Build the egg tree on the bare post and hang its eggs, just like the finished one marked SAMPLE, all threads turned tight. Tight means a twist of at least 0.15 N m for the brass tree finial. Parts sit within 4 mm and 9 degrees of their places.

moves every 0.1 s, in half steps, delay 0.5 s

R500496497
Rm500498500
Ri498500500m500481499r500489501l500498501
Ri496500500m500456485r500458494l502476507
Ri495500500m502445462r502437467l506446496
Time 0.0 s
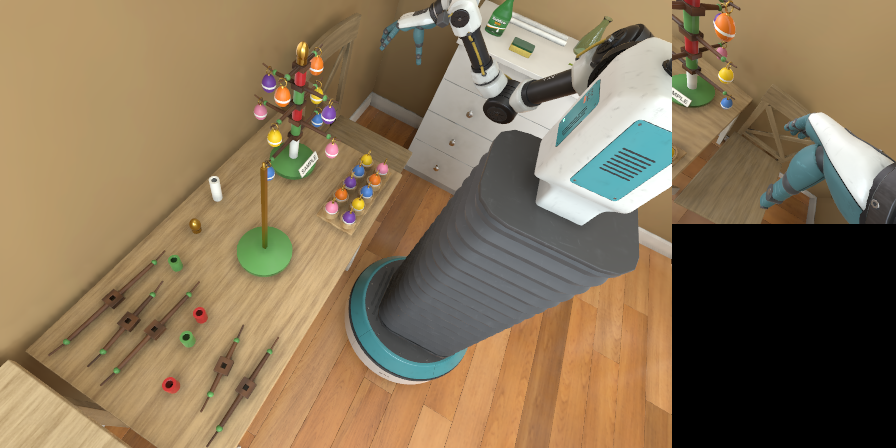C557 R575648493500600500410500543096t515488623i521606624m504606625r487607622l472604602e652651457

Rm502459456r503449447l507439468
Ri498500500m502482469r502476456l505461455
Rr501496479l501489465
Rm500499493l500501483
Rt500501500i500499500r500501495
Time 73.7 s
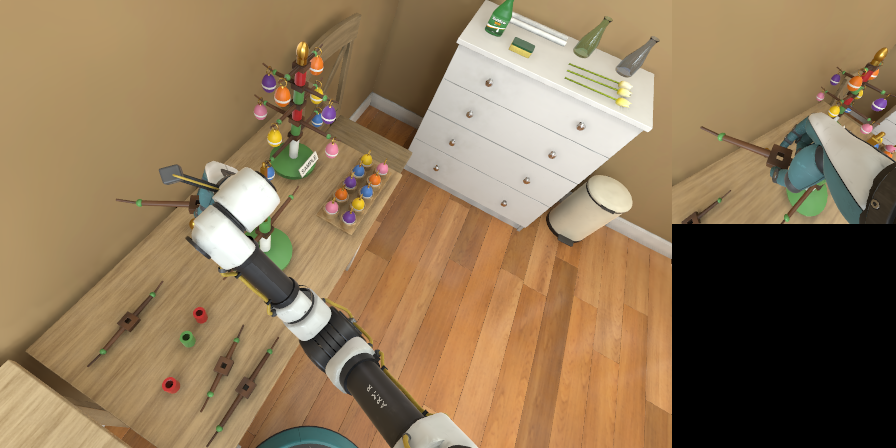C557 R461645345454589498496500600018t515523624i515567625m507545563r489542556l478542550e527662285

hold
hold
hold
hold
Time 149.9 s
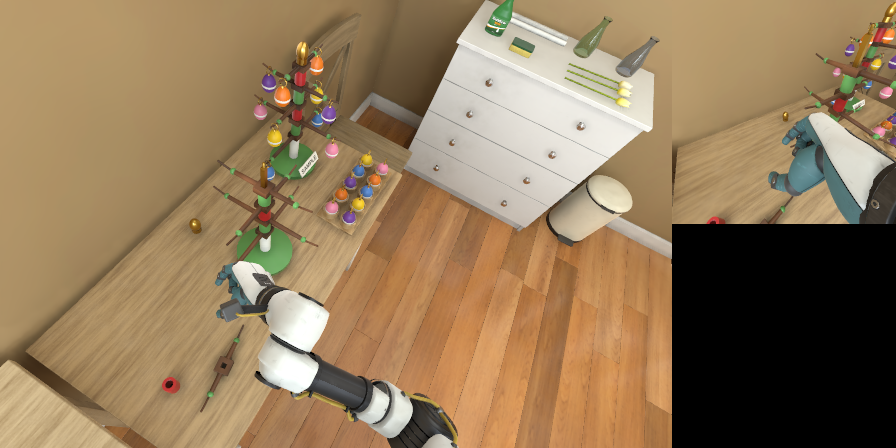C557 R473671304443581488476497597030t515515624i515578626m506543574r490540566l479539560e568671249

R456568438501462499500
R463552450501470499500
R475536463500480500500
R487518479500488500500
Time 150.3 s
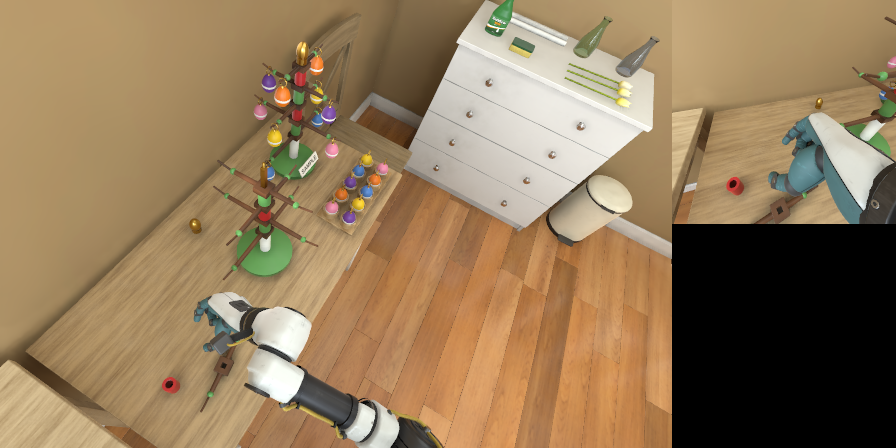C557 R464689291449581471450500587030t515515624i515578626m506543574r490540566l479539560e565677241

R496504490
hold
hold
hold
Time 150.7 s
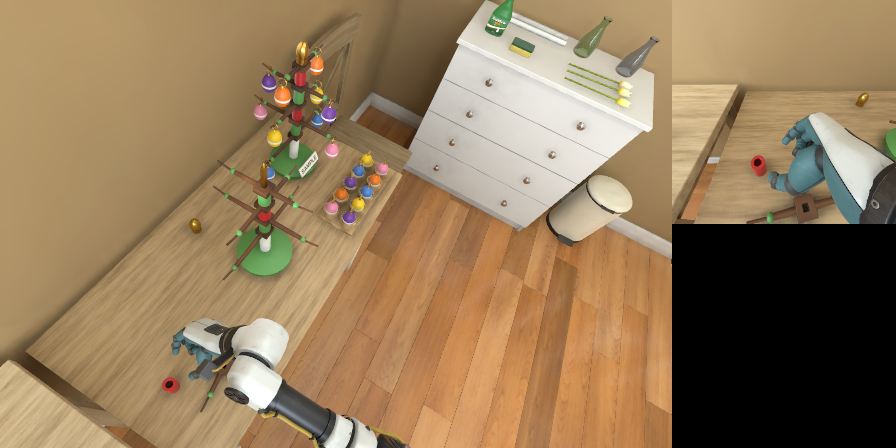C557 R455703279459582459430500571030t515515624i515578626m506543574r490540566l479539560e555681232

hold
R501498499
hold
hold
hold
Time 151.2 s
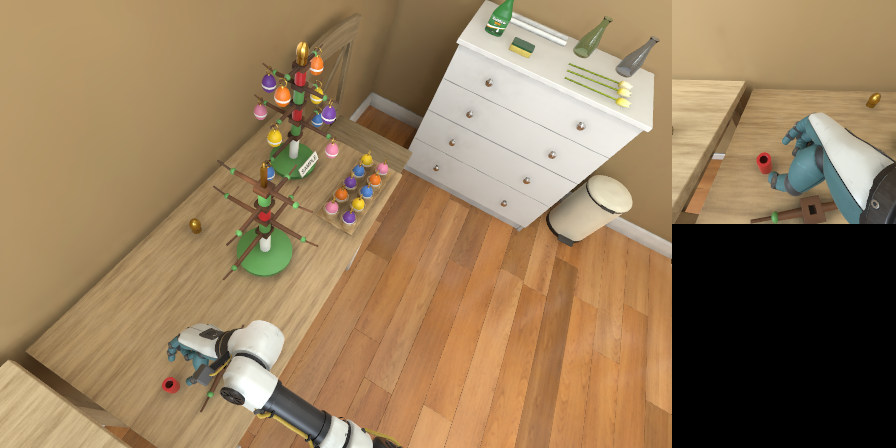C557 R455704278460582458428500570030t515515624i515578626m506543574r490540566l479539560e554681232

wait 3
R496502496
R492512491
R485526484
R482536476
R479540473
R479536476503502500500
R484528482
R491518487
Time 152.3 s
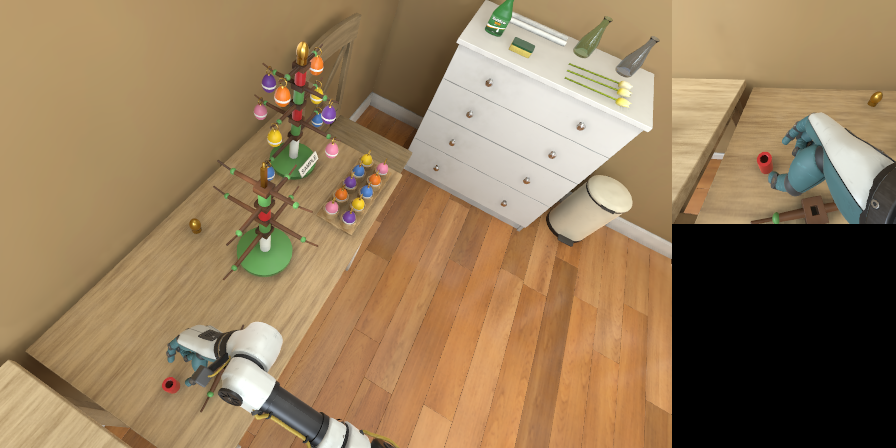C557 R454707278460582458428501570030t515515624i515578626m506543574r490540566l479539560e553681231

hold
R500500497
hold
hold
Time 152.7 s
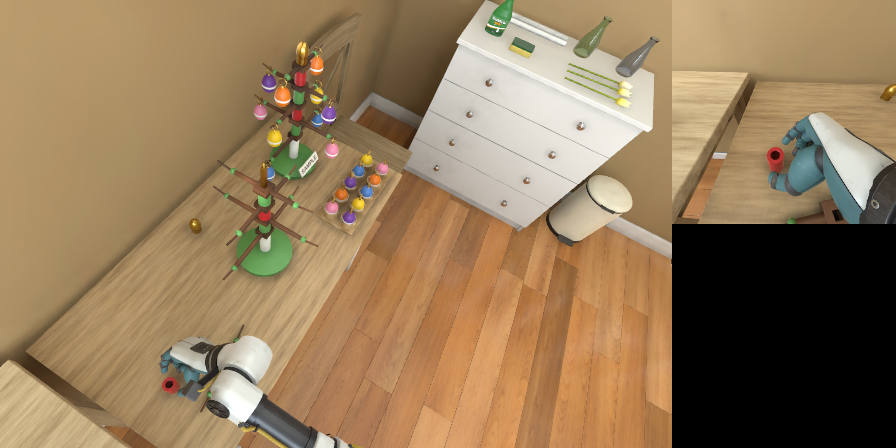C557 R449715273460582459429500570030t515515624i515578626m506543574r490540566l479539560e549683226

hold
Rt500505500i500494500
hold
Ri500494500
Rt500504500i500494500
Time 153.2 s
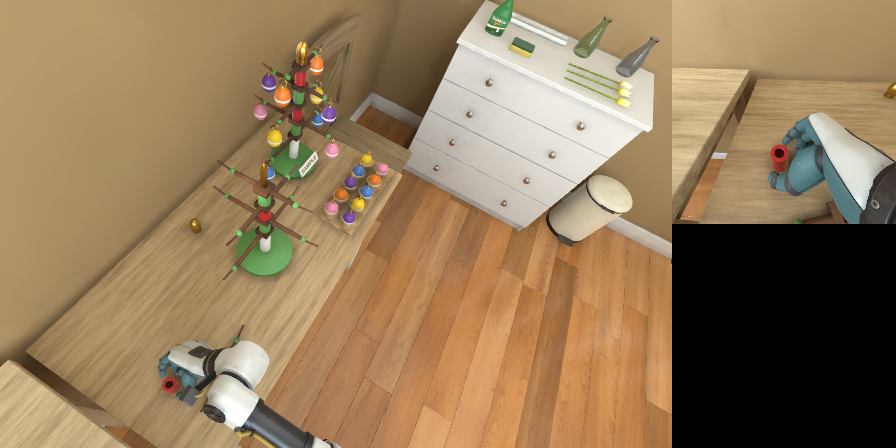C557 R449717272460582460429500570030t515515624i515578626m506543574r490540566l479539560e548684224

Rt500504500i500494500
Rt500504500i500493500
Rt500504500i500493500
Rt500504500i500493500
Rt500504500i501493500
